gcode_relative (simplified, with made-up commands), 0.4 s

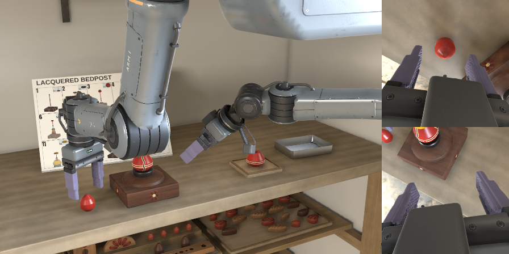R 438 9 140, 57 41 -71, 59 -81 0, 94. L 513 286 61, 1 0 -100, 48 -88 1, 72. Base. Camera -583 509 566, 86 -41 -30, -43 -90 -2

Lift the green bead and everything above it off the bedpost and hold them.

T2 G91 G1 X-10.3 Y-17.6 Z39.0 A2.9 B-13.4 C-11.2 S72.3
